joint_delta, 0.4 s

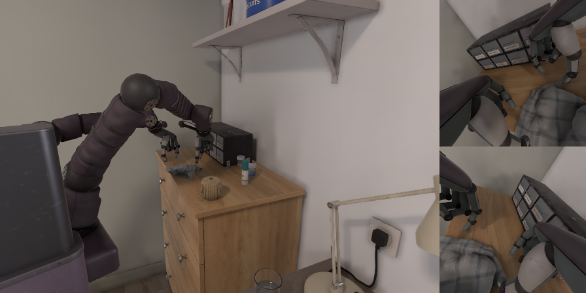R joints 1 -39 -59 116 -34 34 -4, 119 -690 59, 12 10 -99, 65 -76 0, 28, tips 15 10 140, 15 72 141, 6 36 80, -9 32 70, -22 32 62. L joints -66 86 53 39 -67 55 34, 218 -601 59, -14 -4 -99, -34 94 0, 36, tips 15 -3 140, 15 -72 141, 6 -35 80, -9 -33 70, -22 -32 63. Torso joints 498. Camera -785 -61 410, 74 -62 -26, -64 -77 0

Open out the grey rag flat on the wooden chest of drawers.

R501502498502499496501487t500509500i500489500m500500501r500500500l500500500 L499502498500499496502484t500487500i500507500m500500500r500500500l500500500
